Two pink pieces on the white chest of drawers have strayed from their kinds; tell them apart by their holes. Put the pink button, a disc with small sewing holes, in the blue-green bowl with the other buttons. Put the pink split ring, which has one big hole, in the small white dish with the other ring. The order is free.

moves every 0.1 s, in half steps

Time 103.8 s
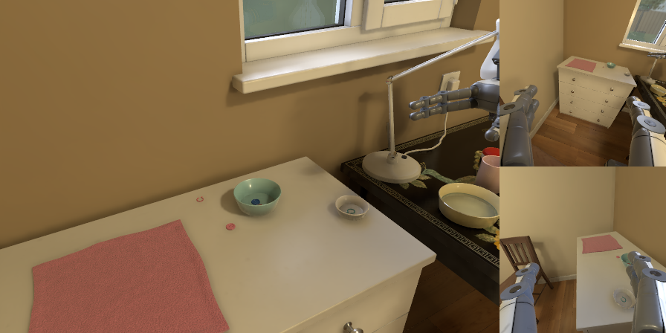C531 R587562385411521459460509591126t500425646i512574647m488574647e647547386 L574557180440527575576491564126t500575645i512426647m488426647e630539149

R502498499 L502498499
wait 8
R497498499t500501500i500499500m500499500
R485496499499504498500t500509500i500491500m500491500
R467496497500510496500t500512500i500488500m500488500
R438496495502518493500t500511500i500489500m500489500
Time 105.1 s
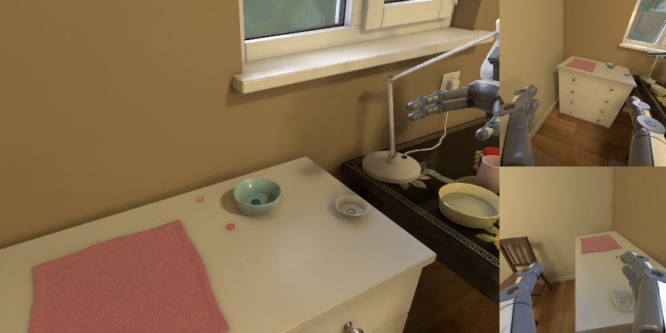C531 R584562385410522462463509592115t500433646i512565647m488565647e645546384 L574557180440527575576491564126t500575645i512426647m488426647e630539149

R415496495503524490500t500508499i500490499m500490499
R400494495502528489500t500507500i500489500m500489500
R394494495501530487500t500506500i500489500m500489500
R389494494501532487500t500506500i500488500m500488500
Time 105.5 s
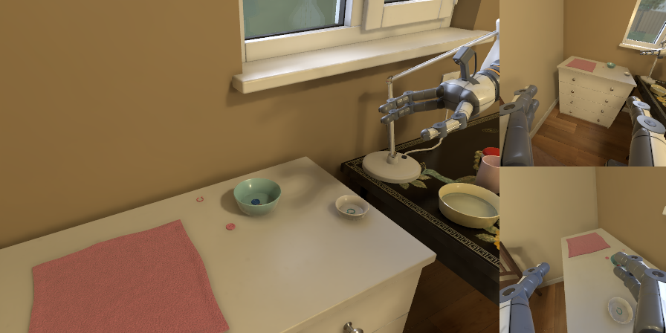C531 R565562384407530478480510598093t500442646i512553647m488553647e632542375 L574557180440527575576491564126t500575645i512426647m488426647e630539149

R387494495501532487500t500507500i500496500m500496500
R387494495503532486500t500508500i500496500m500496500
R387494495503534486500t500508500i500497500m500497500
R387494495501534487500t500499500
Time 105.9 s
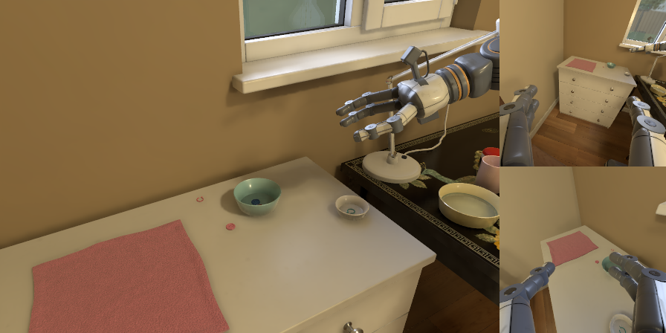C531 R543562384408539499503509600078t500451646i512546647m488546647e613538364 L574557180440527575576491564126t500575645i512426647m488426647e630539149

R387494495501532487500t500508500i500489499m500489499
R386494498503532486500t500503500i500499500m500499500
R385494496503532486500t500502500i500499500m500499500
R385492496501532487500t500510499i500494500m500494500
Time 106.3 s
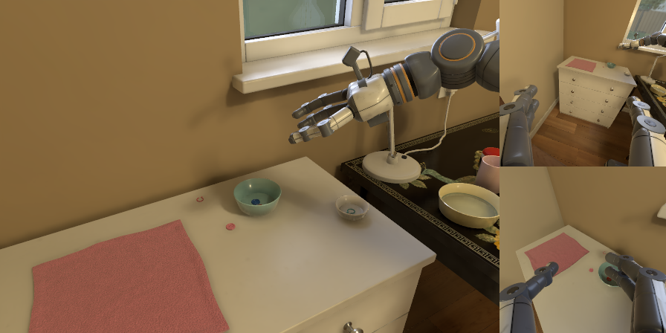C531 R520561384414548519525506597070t500455646i512542647m488542647e591533355 L574557180440527575576491564126t500575645i512426647m488426647e630539149

R387494495502532489500t500500499i500502500m500502500
R392494496502530489500
R402494494502528489500t500495500
R424494496503522490500i500503500m500503500
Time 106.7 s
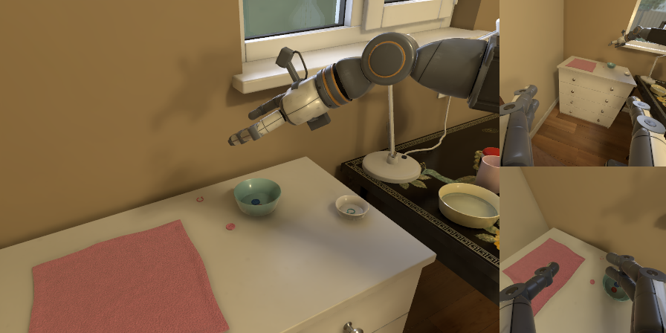C531 R498561383424554536545502589070t500456645i512542647m488542647e566529348 L573557180440527575576491564126t500575645i512426647m488426647e630539149

R448494498502516495500
R477496500501508497500 L502498499
hold
hold
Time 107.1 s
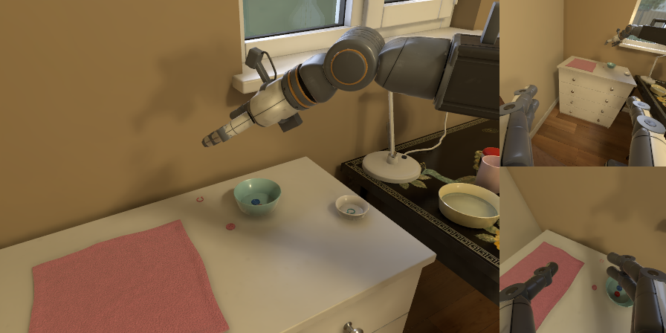C531 R491561383429556542551500586072t500455645i512544647m488544647e556528345 L573557180440527575576491564126t500575645i512426647m488426647e630539149

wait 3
R502496499
R504496499
R504494500
hold
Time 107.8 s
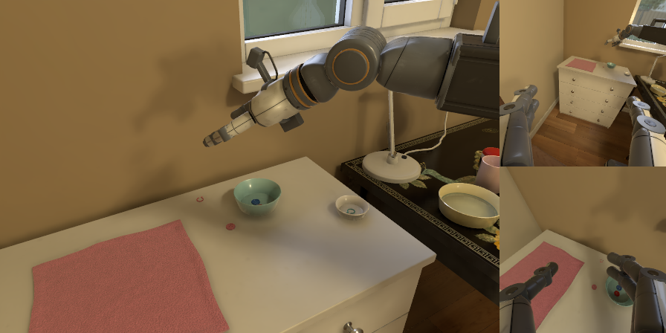C531 R492560383429556542551500586072t500455645i512544647m488544647e557528345 L573557180440527575576491564126t500575645i512426647m488426647e630539149

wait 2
R502498499
R502504499 L502504499
R502514499e500516500 L502514499e500516500
R502524499e500528500 L502526499e500528500
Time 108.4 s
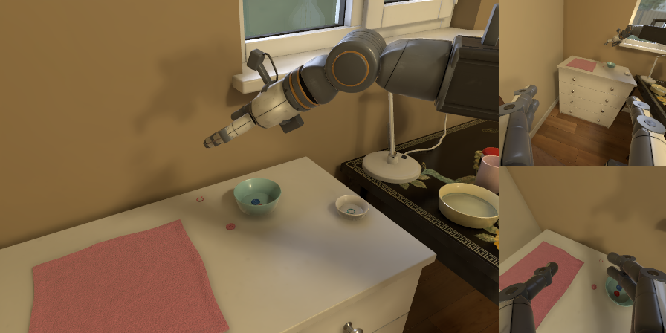C531 R492562383429556542551500586072t500455645i512544647m488544647e557529345 L573558180440527575576491564126t500575645i512426647m488426647e630540149

R502536499e500538500 L502536499e500540500
R502544499e500546500 L502544499e500546500
R502548499e500550500 L502548499e500550500
R502546499e500550500 L502548499e500550500
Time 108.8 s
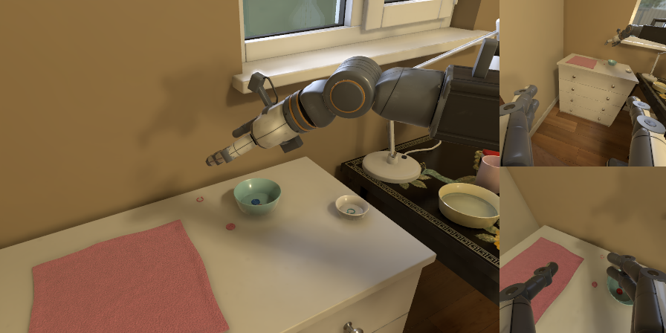C531 R492571383429556542551500586072t500455645i512544647m488544647e557538345 L573567180440527575576491564126t500575645i512426647m488426647e630549149

R502546499e500548500 L502548499e500550500
R502538499e500540500 L502538499e500542500
R502536499e500540500 L503538501e500540500
R502538499e500542500 L503540501e500542500
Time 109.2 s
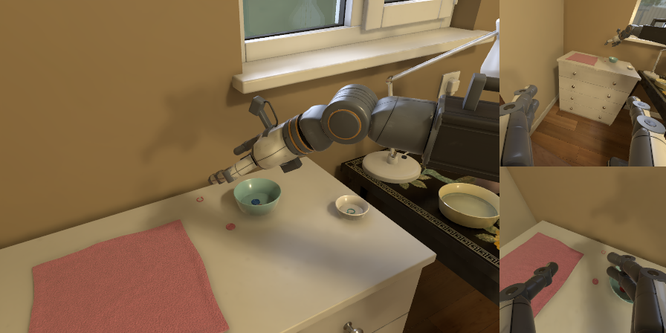C531 R492580383429556542551500586072t500455645i512544647m488544647e557547345 L573576180440527575576491564126t500575645i512426647m488426647e630558149

R502540499e500544500 L502542499e500544500
R502540499e500544500 L502540499e500544500
R502542499e500544500 L502542499e500546500
R502542499e500546500 L502544499e500546500
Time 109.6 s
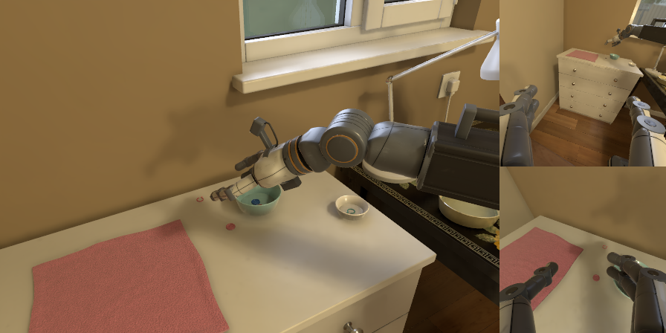C531 R492589383429556542551500586072t500455645i512544647m488544647e557556345 L573585180440527575576491564126t500575645i512426647m488426647e630567149

R502542499e500546500 L502544499e500546500
R502544499e500546500 L502544499e500548500
R502544499e500548500 L502544499e500546500
R502544499e500546500 L502544499e500546500
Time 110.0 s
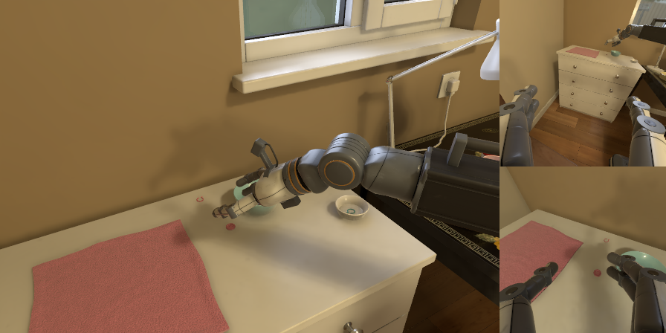C531 R492599383429556542551500586072t500455645i512544647m488544647e557566345 L573595180440527575576491564126t500575645i512426647m488426647e630577149

R502536499e500540500 L502538499e500540500
R503536501e500540500 L502538499e500540500
R503536501e500540500 L502538499e500540500
R502534499e500538500 L502534499e500538500
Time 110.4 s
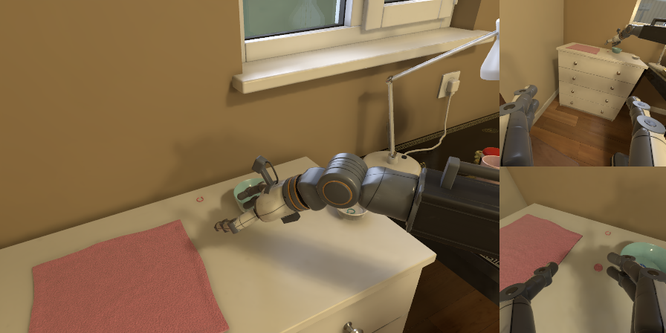C531 R492607383429556542551500586072t500455645i512544647m488544647e557574345 L573603180440527575576491564126t500575645i512426647m488426647e630585149

R502522499e500528500 L502522499e500528500
R502510499 L503510501
hold
hold
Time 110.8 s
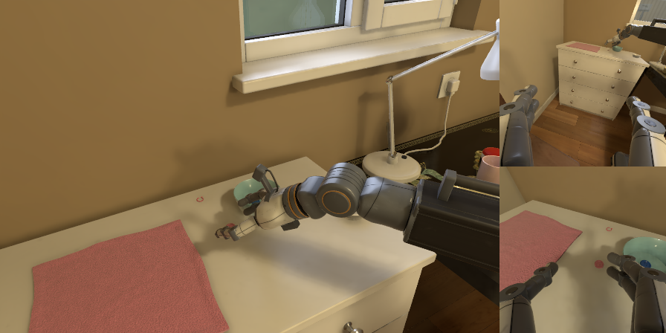C531 R492610383429556542551500586072t500455645i512544647m488544647e557577345 L573606180440527575576491564126t500575645i512426647m488426647e630588149

hold
hold
L502500499
R498500501
R491508503
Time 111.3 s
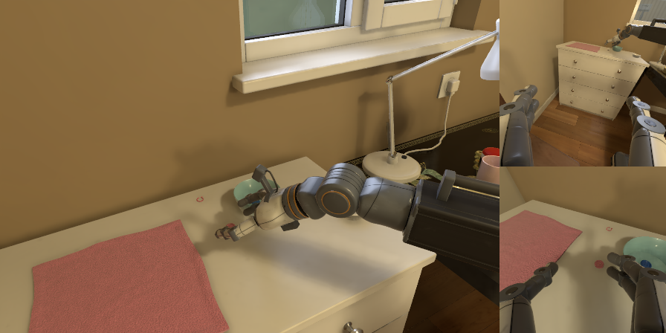C531 R491610383429556542551500586072t500455645i512544647m488544647e557578345 L573607180440527575576491564126t500575645i512426647m488426647e630589149

R479516508
R467524514
R461528517
R467532514
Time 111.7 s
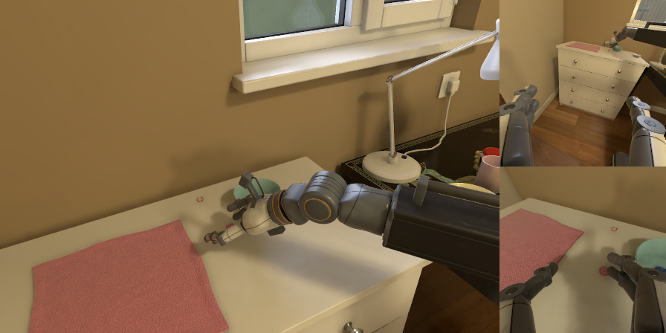C531 R484616386429556542551500586072t500455645i512544647m488544647e551582348 L573607180440527575576491564126t500575645i512426647m488426647e630589149

R478532508
R489526504
R496518501
hold
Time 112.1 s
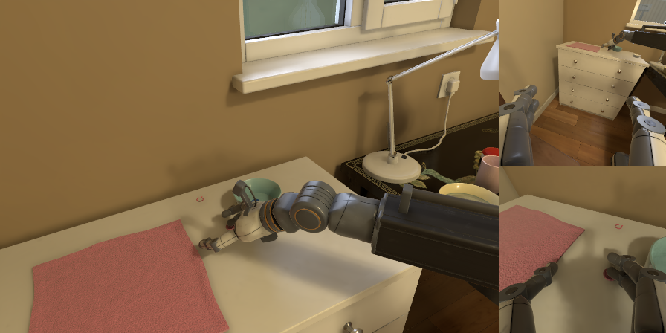C531 R482620387428555543551499586072t500455645i512544647m488544646e547586349 L574607180440527575576491564126t500575645i512426647m488426647e630589149

hold
R511506496495502498500t500501499i500499499m500499499
R520502490490502497500t500505500i500497500m500497500
R529502487488502496500t500513499i500491500m500491500
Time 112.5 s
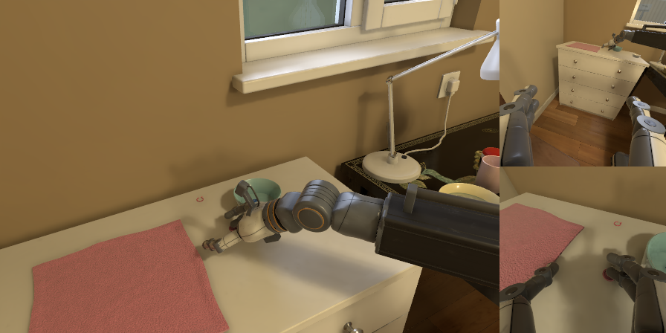C531 R484620385430557542551500586068t500457645i512542646m488542646e548586348 L574607180440527575576491564126t500575645i512426647m488426647e630589149

R535504485485504495500t500517498i500488499m500488499
R541506483485504493500t500521495i500484497m500484497
R540506481483504494500i500488497m500487498
R541508483483504494500t500510496i500491497m500492498
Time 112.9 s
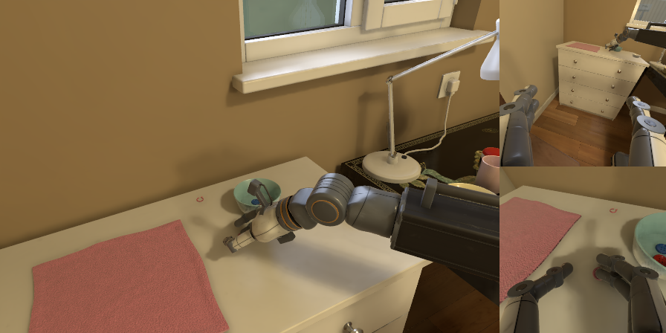C531 R492620382433564538554506584029t500479641i512526644m488525643e553583347 L574607180440527575576491564126t500575645i512426647m488426647e630589149

R541508483485504493500t500503497i500496497m500498498
R541510483484504491500t500501497m500500498
R540510481484502491500t500499498i500500498m500503500
R540510481485502493500t500500498i500500498m500503500
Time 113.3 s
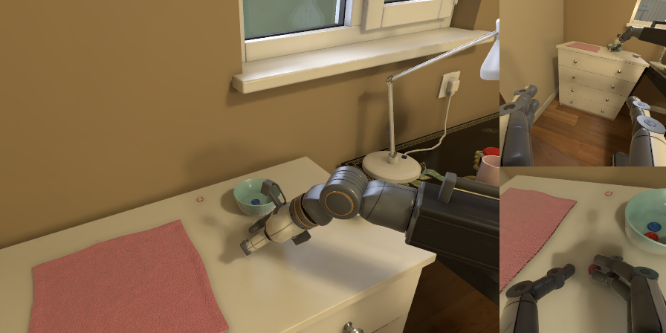C531 R499621379437571533556511582023t500481637i512523641m488519638e558580346 L574607180440527575576491564126t500575645i512426647m488426647e630589149

R542510480485504493500t500480501i500514496m500510492
R542512480485504493500t500486496i500506490
R544508479485504493500t500493496i500512501m500507495
R546502481486504492500t500504500i500503504m500499498
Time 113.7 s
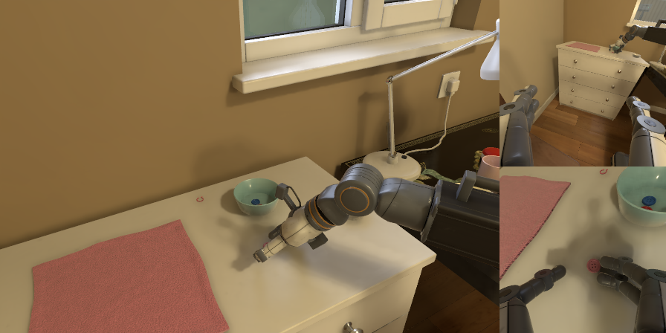C531 R508623375442576528559516579043t500469634i512533637m488526630e564578345 L573607180440527575576491564126t500575645i512426647m488426647e630589149

R548498480486504492500t500504505i500499505m500491497
R545498479486502492500t500508504i500489500m500488496
R544498479486502492500t500508501m500490496
R536496482489502493500t500491500i500501491m500505503
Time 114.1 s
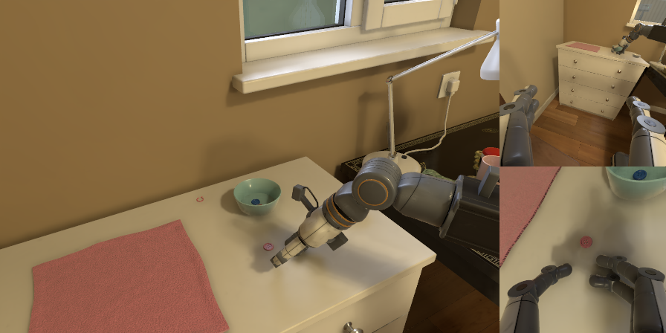C531 R516624371447582522561519577026t500477638i512525639m488515626e570576345 L573607180440527575576491564126t500575645i512426647m488426647e630589149

R527498486490502497500t500499491i500501491m500508504
R516498492i500500493
Rt500500492i500503498m500502501
R502498499499500498500t500502497i500497499m500502500
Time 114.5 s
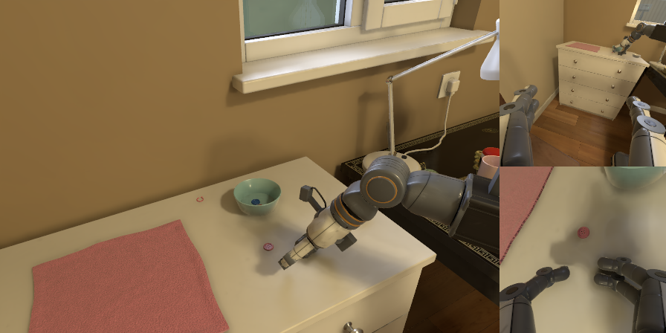C531 R519624369447583520562521576034t500473630i512528631m488522630e572575344 L573607180440527575576491564126t500575645i512426647m488426647e630589149

Ri500497500
Rt500502500m500502501
Rm500502501
R503490501m500502501
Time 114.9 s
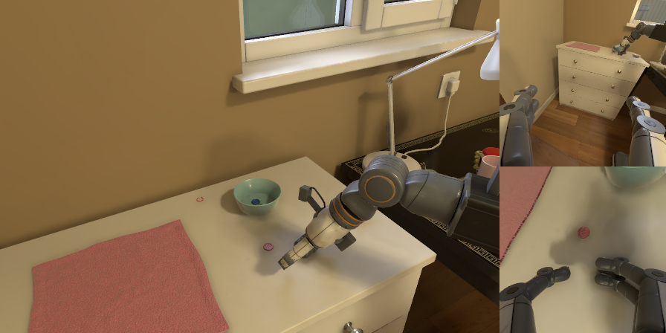C531 R519624369448583519562521576031t500475629i512524631m488523630e572575344 L573607180440527575576491564126t500575645i512426647m488426647e630589149

R503476501499498496500
R505470502498496488500
R508478504493492477500m500499500
R511486507493488469500m500499500
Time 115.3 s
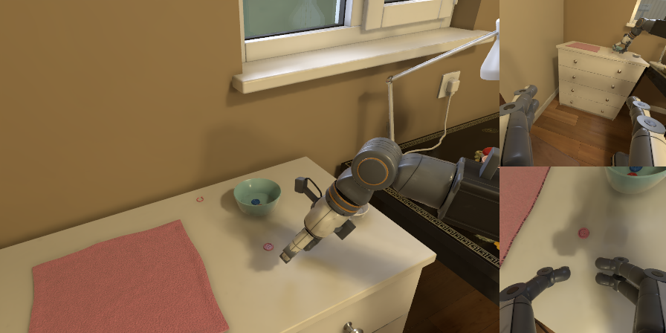C531 R520620370457589515561517577031t500475629i512524631m488524631e569570347 L573607180440527575576491564126t500575645i512426647m488426647e630589149

R514490508491486465500
R515488505490486463500
R513490506490488461500
R512492504490488461500
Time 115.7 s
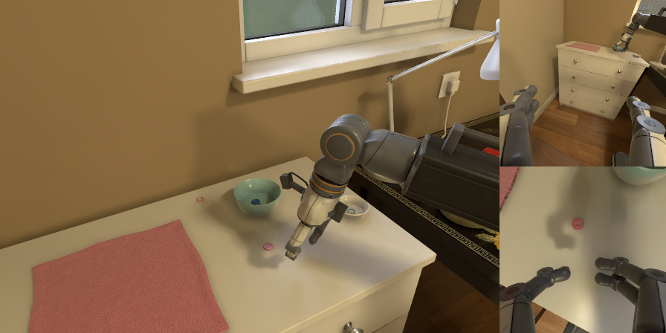C531 R523618371480598507557506582031t500475629i512524631m488523631e558563353 L573607180440527575576491564126t500575645i512426647m488426647e630589149

R512492504489488464500
R510490505491488469500
R508492504494492479500
R504494500497494486500
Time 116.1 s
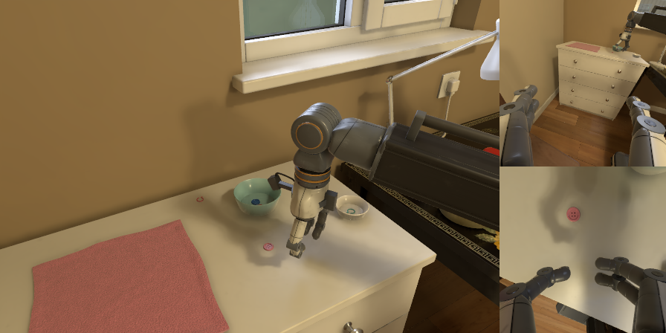C531 R525617372498600501552500586031t500475629i512524631m488523631e548560358 L573607180440527575576491564126t500575645i512426647m488426647e630589149

hold
hold
R502498499
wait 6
R497496499502502506500
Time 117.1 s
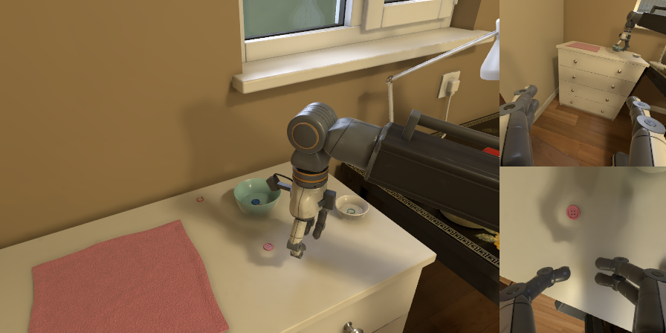C531 R526617372500600500551500586031t500475629i512524631m488523631e546560359 L573607180440527575576491564126t500575645i512426647m488426647e630589149

R493494498502506510500
R489490498503510518500
R484490497505512526500
R482490496507514531500
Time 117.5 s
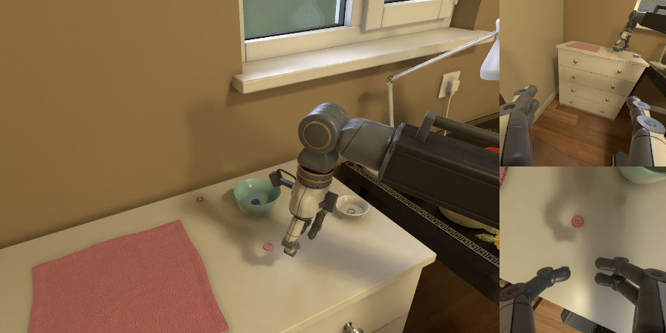C531 R522616371486599503556505582031t500475629i512524631m488523631e550560357 L573607180440527575576491564126t500575645i512426647m488426647e630589149

R479490495508514533500
R478488498508516533500
R477490496508516533500
R480490497507514531500
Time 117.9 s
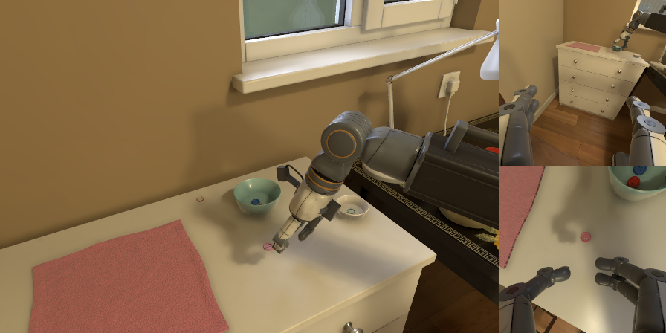C531 R517615371465593511563514577031t500475629i512524631m488523631e558562352 L573607180440527575576491564126t500575645i512426647m488426647e630589149

R482492496507512530500
R486492497507510523500
R490494497504508516500
hold
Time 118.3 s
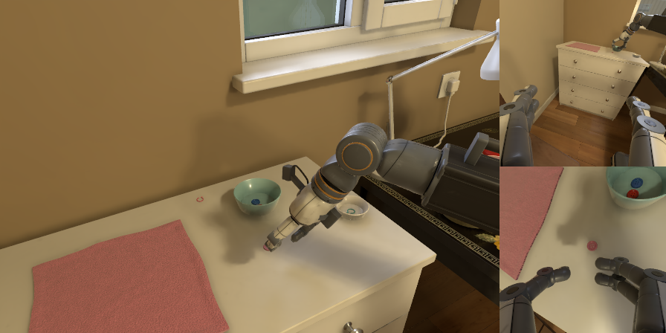C531 R514614371454587517565521573031t500475629i512524631m488523631e563564348 L573607180440527575576491564126t500575645i512426647m488426647e630589149

hold
R502498499
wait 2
R489504506
R475512514
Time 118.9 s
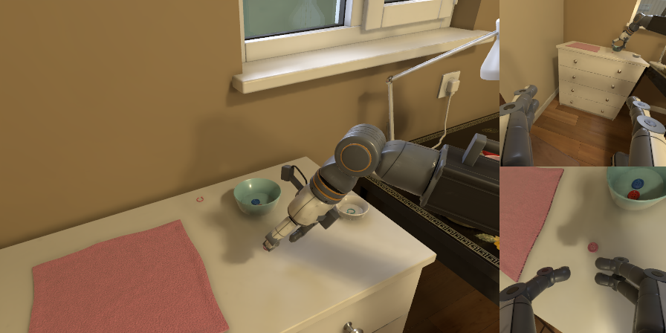C531 R512614371453587517565521573031t500475629i512524631m488523631e562565348 L573607180440527575576491564126t500575645i512426647m488426647e630589149

R462520523
R456522525501500502500
R457524527
R462526523
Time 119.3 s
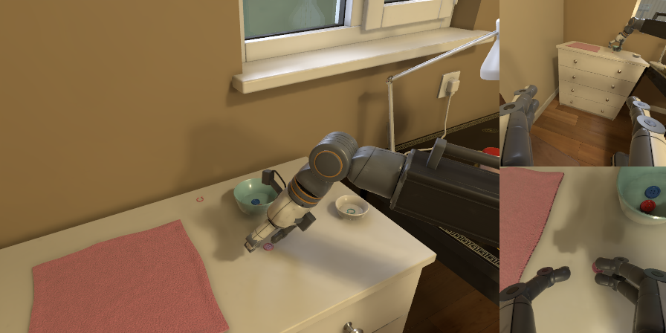C531 R503620376453587517565521573031t500475629i512524631m488523631e554569352 L573607180440527575576491564126t500575645i512426647m488426647e630589149

R476526515
R491522505
R502512499
hold
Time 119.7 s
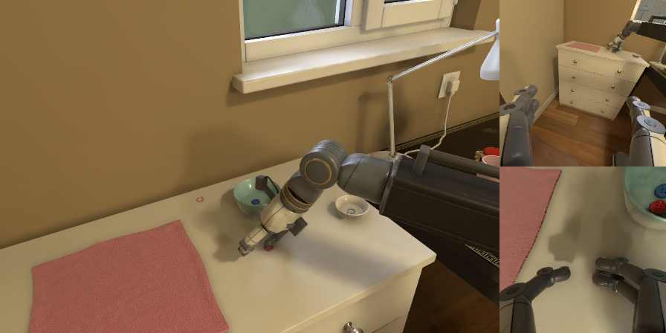C531 R501623378453586517565521573030t500475629i512524631m488521629e551573354 L574607180440527575576491564126t500575645i512426647m488426647e630589149

Rm500503501
Rm500503502
Rm500504502
R501494497
R500480496m500504503
R497466482501500502500m500504503
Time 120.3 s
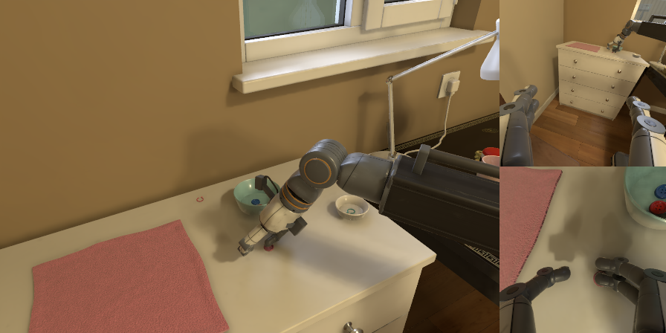C531 R501622377453587517565521573032t500475629i512524631m488524631e551572354 L573607180440527575576491564126t500575645i512426647m488426647e630589149

R492456460503502503500m500501500
R485460437504502505500m500499499
R481468422507502506500
R482480423507502506500
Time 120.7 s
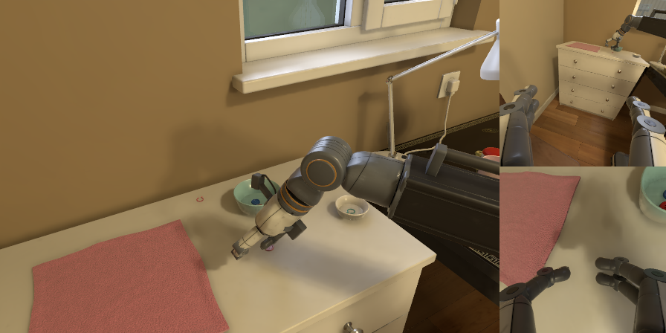C531 R498615367451585520565521573032t500475629i512524631m488525631e550567343 L573607180440527575576491564126t500575645i512426647m488426647e630589149

R486484439504502505500
R491490465501502504500m500499500
hold
R500496496
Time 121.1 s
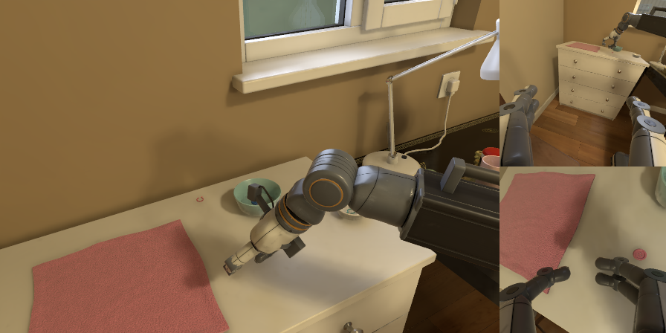C531 R496613358449583522566521572032t500475629i512524631m488524631e550566335 L573607180440527575576491564126t500575645i512426647m488426647e630589149

hold
hold
R512498508
R523498517499498498500
R541498530497498497500
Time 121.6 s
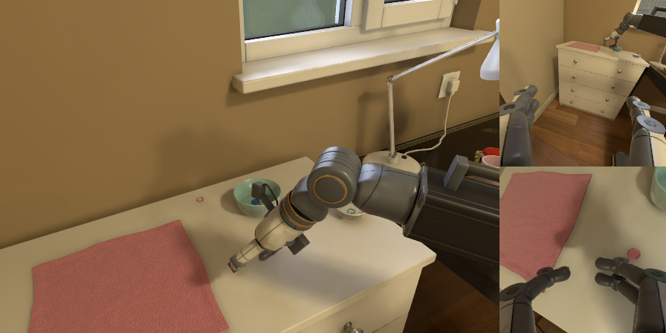C531 R499614360449584521565521573031t500475629i512524631m488523631e551566336 L573607180440527575576491564126t500575645i512426647m488426647e630589149

R553496540494498496500
R561496548494498496500
R560498546496498495500
R547498536496498495500
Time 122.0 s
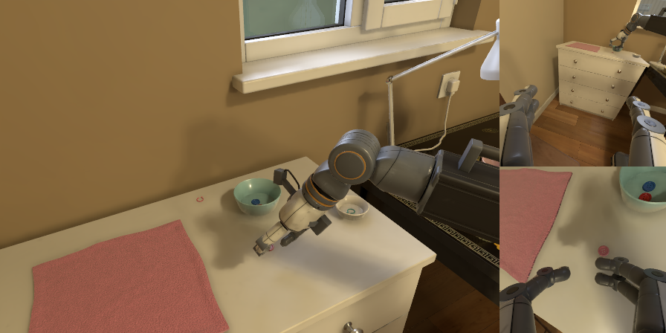C531 R510614369452586518565521573031t500475629i512524631m488523631e560565345 L573607180440527575576491564126t500575645i512426647m488426647e630589149

R532498524
R515498511
R506498504
hold
R502496499
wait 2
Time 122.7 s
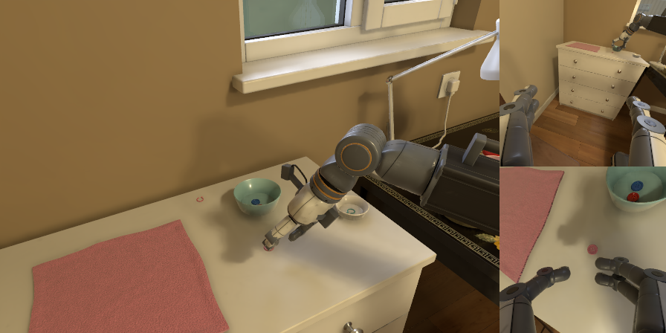C531 R513614371453586517565521573031t500475629i512524631m488523631e563565348 L573607180440527575576491564126t500575645i512426647m488426647e630589149

R489504506
R479512512
R465520520
R459524522
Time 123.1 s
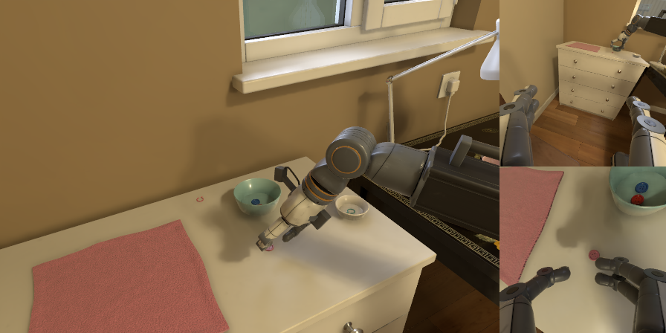C531 R509616373453586517565521573031t500475629i512524631m488523631e559567350 L573607180440527575576491564126t500575645i512426647m488426647e630589149

R457526522500500500500
R464526518
R479524512
R493520505
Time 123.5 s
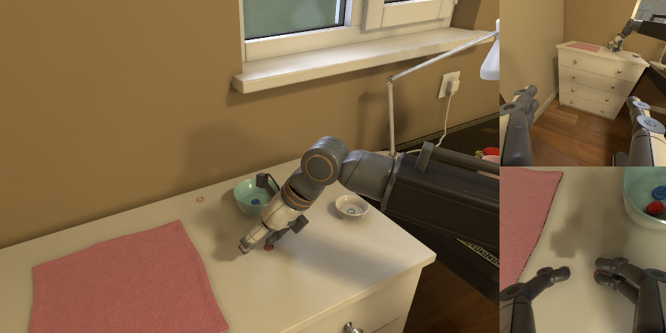C531 R501622377453587517565521573031t500475629i512524631m488523631e551572354 L573607180440527575576491564126t500575645i512426647m488426647e630589149

R502512499
hold
hold
R514504493499498498500m500503502
